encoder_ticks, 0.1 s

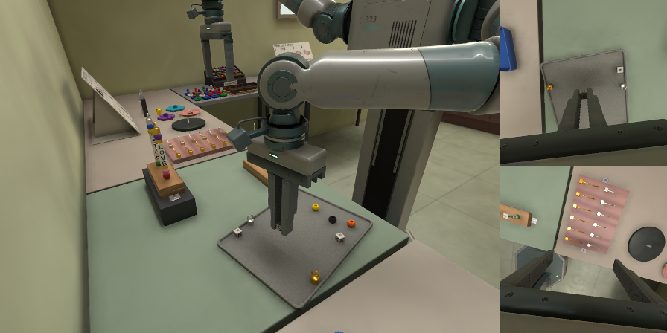R joints -19 125 14 121 116 -67 36, 459 -422 254, 0 0 -100, 0 -100 0, 128. L joints 81 26 -86 78 -98 89 -123, 702 147 75, 0 0 -100, 8 -100 0, 14. Torso joints 690. Base. Camera 970 408 400, -53 -70 -47, -78 62 -4
1831,3475,2208,3429,3365,1291,2463,128,2973,2338,1072,2938,931,3056,653,14,690,0,0,2048

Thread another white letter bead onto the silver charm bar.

1831,3475,2208,3429,3365,1291,2463,128,2995,2309,1082,3004,952,3089,721,10,690,0,0,2048
